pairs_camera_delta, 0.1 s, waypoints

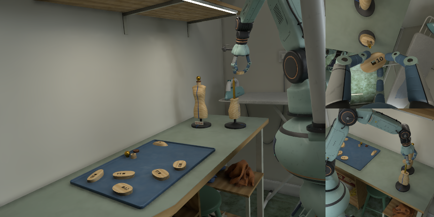R 432 -220 1434, 3 89 45, 75 -32 58, 42, tips 0 -33 147, 20 11 144, -27 17 147. Base. Camera 419, -9 -98 -19

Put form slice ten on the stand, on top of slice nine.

position x=-1 y=+0 z=-2 rotation rx=+0.1 ry=+0.0 rz=-0.1 grip=-14 thumb thumb_x=+0 thumb_y=+7 thumb_z=-3 index index_x=+0 index_y=+0 index_z=+0 middle middle_x=+6 middle_y=-9 middle_z=-2 | base forward=+0 left=+1 turn_left=+0.0
